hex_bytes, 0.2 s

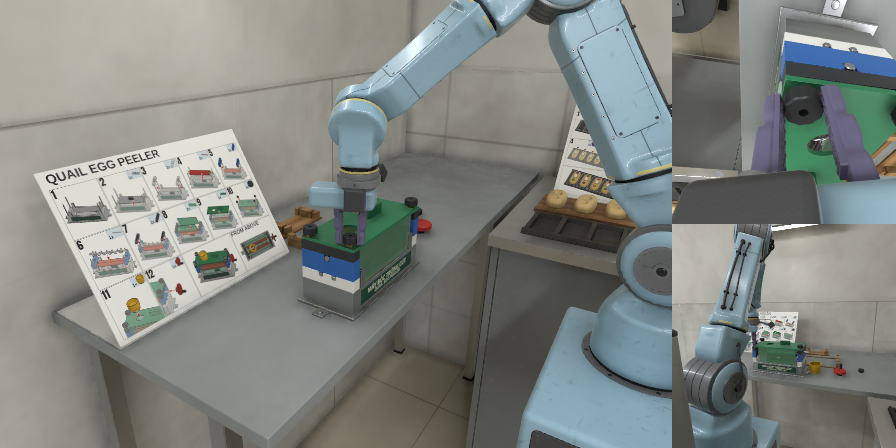R 34 322 730, 0 100 1, -98 0 21, 25. Base. Camera 474, 0 38 93, 100 0 0

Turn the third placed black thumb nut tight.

8398078018037F9D53FF2800800800
